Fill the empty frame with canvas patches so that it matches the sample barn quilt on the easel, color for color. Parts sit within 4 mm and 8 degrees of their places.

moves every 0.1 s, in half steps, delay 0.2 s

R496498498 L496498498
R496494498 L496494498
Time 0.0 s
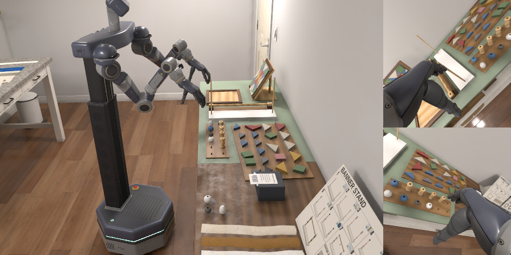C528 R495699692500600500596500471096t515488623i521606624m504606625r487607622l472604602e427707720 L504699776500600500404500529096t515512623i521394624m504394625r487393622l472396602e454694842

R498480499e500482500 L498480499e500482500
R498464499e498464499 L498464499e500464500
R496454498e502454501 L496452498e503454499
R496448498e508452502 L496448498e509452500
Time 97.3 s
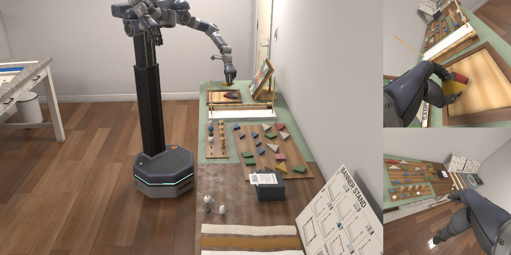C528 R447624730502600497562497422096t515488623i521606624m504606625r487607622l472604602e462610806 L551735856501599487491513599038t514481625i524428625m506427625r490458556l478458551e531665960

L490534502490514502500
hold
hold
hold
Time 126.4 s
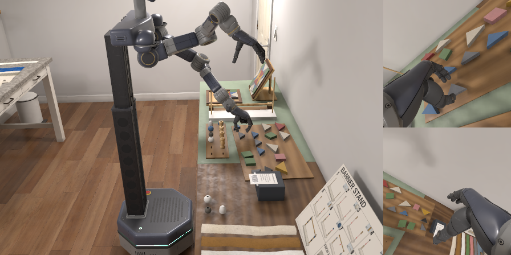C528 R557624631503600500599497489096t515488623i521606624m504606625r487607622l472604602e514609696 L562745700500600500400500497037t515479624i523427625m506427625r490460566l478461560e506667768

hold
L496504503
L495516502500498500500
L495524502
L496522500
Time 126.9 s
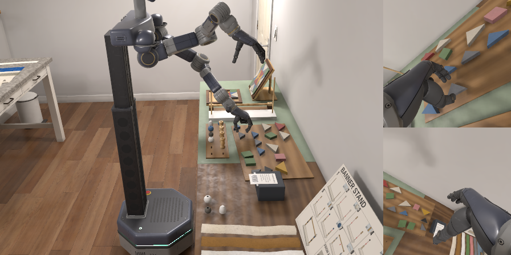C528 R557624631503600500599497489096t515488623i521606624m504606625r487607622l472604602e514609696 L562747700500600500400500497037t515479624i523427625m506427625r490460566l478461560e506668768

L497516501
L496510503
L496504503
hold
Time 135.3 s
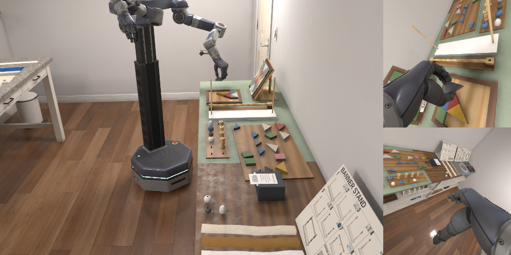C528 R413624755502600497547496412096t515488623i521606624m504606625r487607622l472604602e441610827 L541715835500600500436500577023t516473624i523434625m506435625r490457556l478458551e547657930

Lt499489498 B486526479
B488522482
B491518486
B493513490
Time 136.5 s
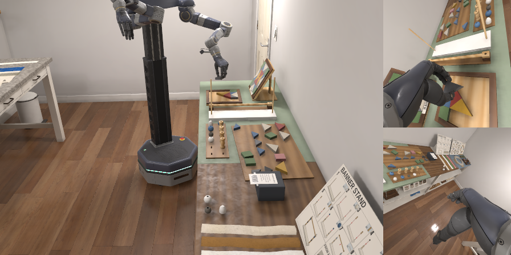C528 R407624772501600497539497408096t515488623i521606624m504606625r487607622l472604602e441609842 L541715840500600500443500582023t515473624i523435625m506435625r490457556l478458551e556657935

hold
hold
hold
L511516522500496500500
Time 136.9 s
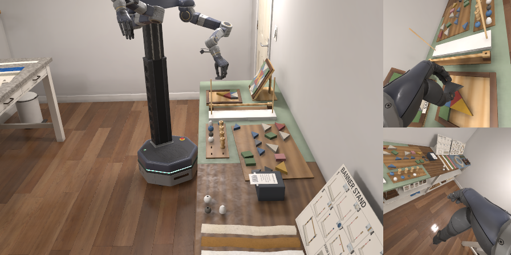C528 R407624772501600497539497408096t515488623i521606624m504606625r487607622l472604602e441609842 L541715840500600500443500582023t515473624i523435625m506435625r490457556l478458551e556657935

L525536544500492500500
L537552564498490499500
L545564575498488499500e490526571
L546572577500488500500e485524569
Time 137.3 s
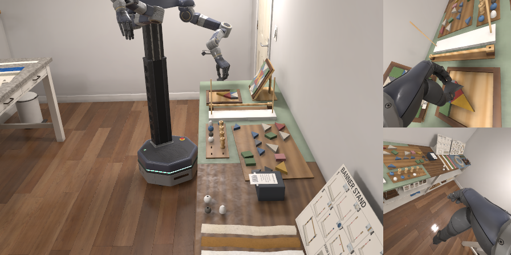C528 R407624772501600497539497408096t515488623i521606624m504606625r487607622l472604602e441609842 L547722848500600500439500579023t515473624i523435625m506435625r490457556l478458551e556661944

L541574568500488500500e481528560
L525568544500490500500
L509558518500494500500
L500534504
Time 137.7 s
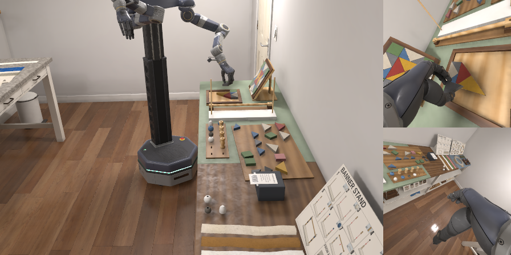C528 R407624772501600497539497408096t515488623i521606624m504606625r487607622l472604602e441610842 L555738862500600500432500573023t515473624i523435625m506435625r490457556l478458551e552667957

hold
hold
L498498504500498500500
L499498502
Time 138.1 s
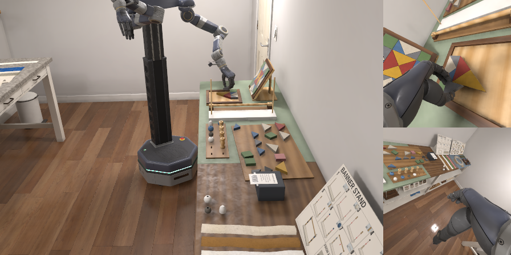C528 R407624772501600497539497408096t515488623i521606624m504606625r487607622l472604602e441610842 L556743862500600500431500573023t515473624i523435625m506435625r490457556l478458551e550670957

hold
L497500501
L497508501
L497516501
L499518502500502500500
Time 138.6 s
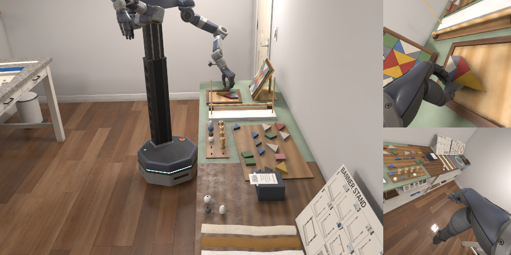C528 R407624772501600497539497408096t515488623i521606624m504606625r487607622l472604602e441610842 L556743862500600500431500572023t515473624i523435625m506435625r490457556l478458551e550670957

L500516500
L501508498t500489497i500505499
L504502497499500497500
L499502502490500488500e485516512
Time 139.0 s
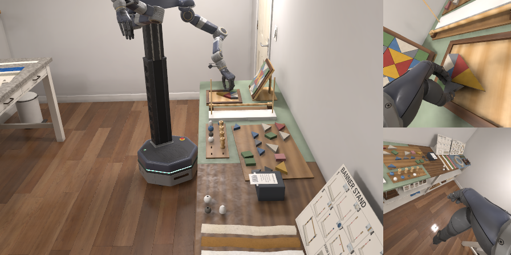C528 R407624772501600497539497408096t515488623i521606624m504606625r487607622l472604602e441610842 L556747862500600500431500573023t515473624i523435625m506435625r490457556l478458551e549672956

L494506508479500480500
L490506511473500475500
L488504510474500476500e441550541
L490500506485500486500
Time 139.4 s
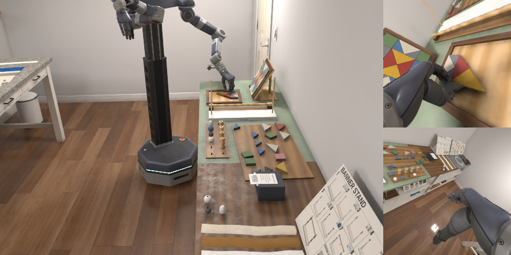C528 R407624772501600497539497408096t515488623i521606624m504606625r487607622l472604602e441609842 L556748862510599489432515572023t515473624i524435625m506435625r490457556l478458551e541679964

hold
hold
hold
hold
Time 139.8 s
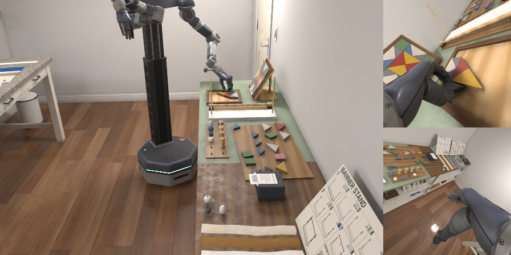C528 R407624772501600497539497408096t515488623i521606624m504606625r487607622l472604602e441609842 L555749863519596480434527570023t515473624i524435625m506435625r490457556l478458551e536683967

L499498502
Lt500494499i499503500m500503499
Lt500499500i500501500m500501500
Lt500502500i500499500m500499500
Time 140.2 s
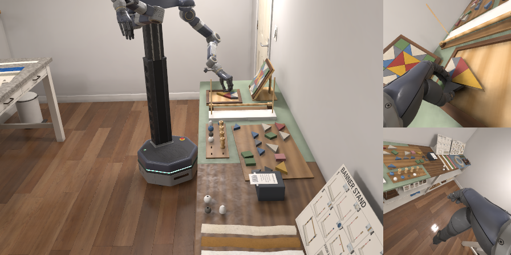C528 R407624772501600497539497408096t515488623i521606624m504606625r487607622l472604602e441609842 L555749862519596480434527570023t515473624i524435625m506435625r490457556l478458551e536683966

Lt500503500i500497500m500497500
hold
hold
Lm500498500r500501502l500501501
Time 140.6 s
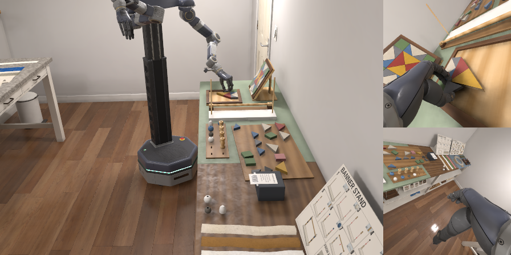C528 R407624772501600497539497408096t515488623i521606624m504606625r487607622l472604602e441609842 L555749862519596480434527570028t515476624i524432626m506432625r490457556l478458551e536683966

Li500499500r500502506l501502505
Lr500501504l500501504
Lr500503504l501502504
Lr500502504l501502503
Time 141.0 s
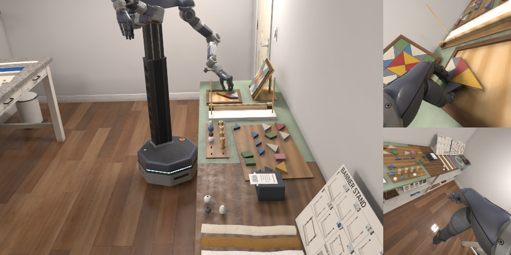C528 R407624772501600497539497408096t515488623i521606624m504606625r487607622l472604602e441609842 L555749862519596480434527570031t515476624i524431626m506430625r490458559l478460554e536683966

Ll501501503
hold
L499492502r500500502l500500501
L499480502l500500501
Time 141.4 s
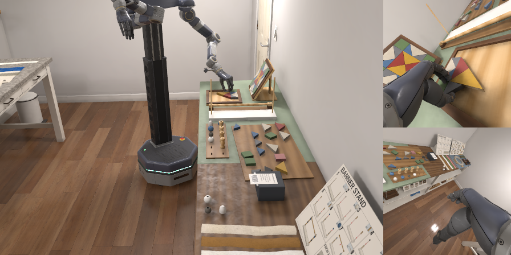C528 R407624772501600497539497408096t515488623i521606624m504606625r487607622l472604602e441609842 L555749862519596480434527570031t515476624i524430626m506430625r490461564l479462558e536683966

L498472504r500499502
L498468504l500499501
L499472502
hold
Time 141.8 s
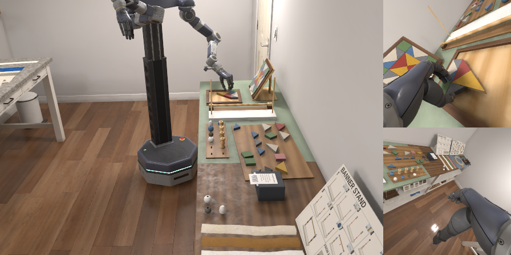C528 R407624772501600497539497408096t515488623i521606624m504606625r487607622l472604602e441609842 L555744863519596480434527570031t515477624i524430626m506430625r490460566l478461559e538681967

hold
hold
hold
L497498501
hold
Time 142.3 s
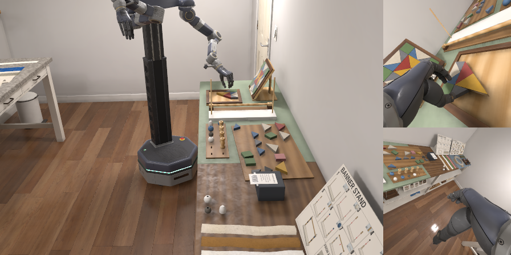C528 R407624772501600497539497408096t515488623i521606624m504606625r487607622l472604602e441609842 L555742862519596480434527570031t515477624i524430626m506430625r490460566l478461559e539680968

L496498500
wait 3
Lt504498500i500495500m500499500
Lt529484497i501477500m500488503r500501504l501500501
Lt548465485i502454492m500457501r499491534l500500516
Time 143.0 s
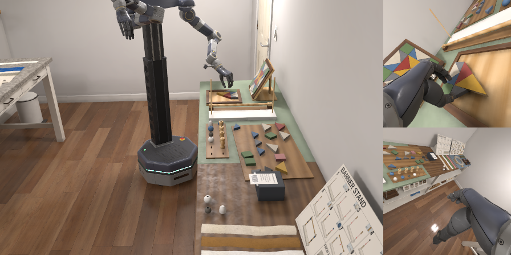C528 R407624772501600497539497408096t515488623i521606624m504606625r487607622l472604602e441609842 L555742862519596480434527570031t516476624i524429626m506430625r490460566l478461559e539680967

Lt546447469i502438475m499440492r494449554l493478540
Lt519440457i501455476m498439479r493405531l481437537
Lt494452463m498459476r494412500l481419507
L499498502t487473479i500491491r498450482l486443489
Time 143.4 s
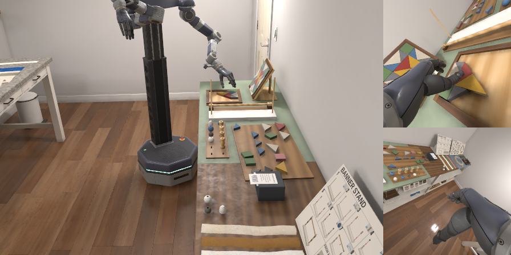C528 R407624772501600497539497408096t515488623i521606624m504606625r487607622l472604602e441609842 L555742862519596480434527570041t572424596i526367607m505369620r485411622l472438601e539680967

Lt492492495i499499500m500494495r500487491l497483491
Lt498506506i494522518m499520514r500506504l499499499
Lt494521512i491554529m499569520r502546516l502520511
Lt483535511i492580521m501599487r505586495l512558506
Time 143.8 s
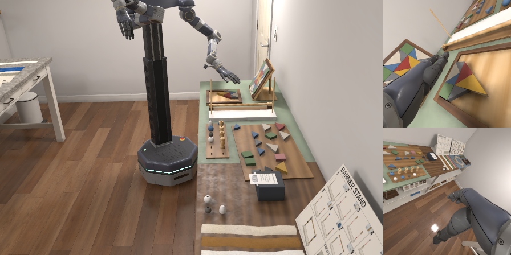C528 R407624772501600497539497408096t515488623i521606624m504606625r487607622l472604602e441609842 L555742862519596480434527570026t559400578i524364606m504353609r483364606l459385593e539680967

Lt470544501i497568506m503580458r507583458l518572480
Lt472537495m503537456r506548451l514554460
Lt481523494i501514497l510519465
Lt490511497i501507498m500502493
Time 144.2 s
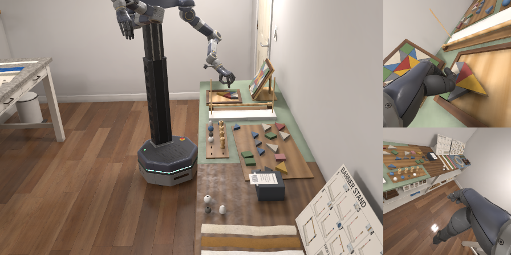C528 R407624772501600497539497408096t515488623i521606624m504606625r487607622l472604602e441609842 L555742862519596480434527570000t532445585i517447626m506455584r490459578l475459578e539680967

Lt497502498i500503499m500500495r500500494l501501494
L512492506503496504500t499501499l500500496
L535482516511486510500t499501498
L557470525514478516500i500501500e543458486
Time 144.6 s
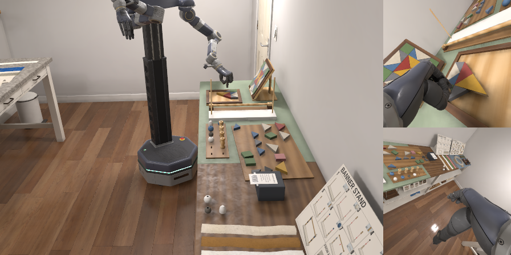C528 R407624772501600497539497408096t515488623i521606624m504606625r487607622l472604602e441609842 L556741863518597481433526569000t522454582i517453624m506456575r490460567l478462561e539679967

L575462534515472519500t499501499i500501500e546448490
L578460536515470519500i500500501e539452491
L563466530512476520500e531458487
L537478519510486516500
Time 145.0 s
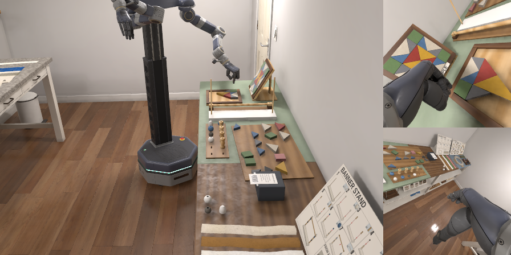C528 R407624772501600497539497408096t515488623i521606624m504606625r487607622l472604602e441609842 L571734870507600495418509556000t521456580i517453624m506456575r490460566l478462560e548670965

L514488507505494507500
hold
hold
hold
